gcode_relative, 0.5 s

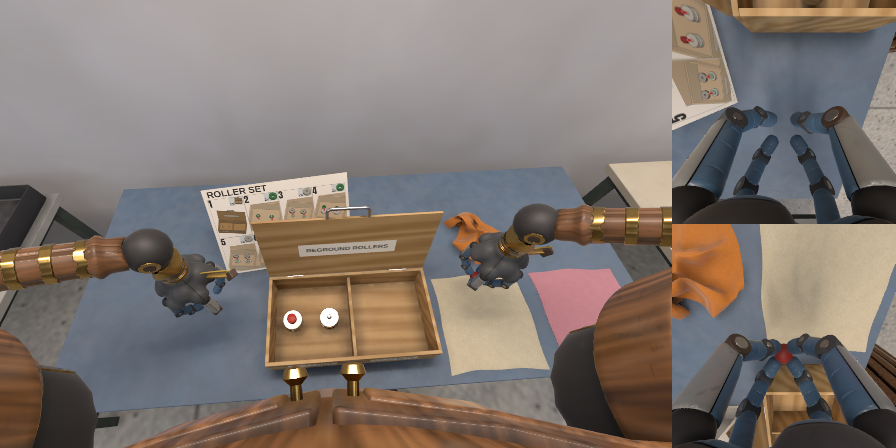R 374 -421 147, 1 0 -100, -70 71 -1, 19, tips 0 -20 178, 20 0 178, 0 19 178, -20 0 178. L 359 319 159, 0 -1 -100, -71 -71 1, 33, tips 0 27 179, 27 0 179, 0 -26 178, -27 0 179. Base. Camera 102 -5 922, 52 -3 -86, -7 -100 0

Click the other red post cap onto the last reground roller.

T1 G91 G1 X-29.5 Y75.1 Z2.9 A0.0 B0.0 C0.0 S4.7
T2 G91 G1 X0.0 Y0.0 Z0.0 A0.0 B0.0 C0.0 S33.5
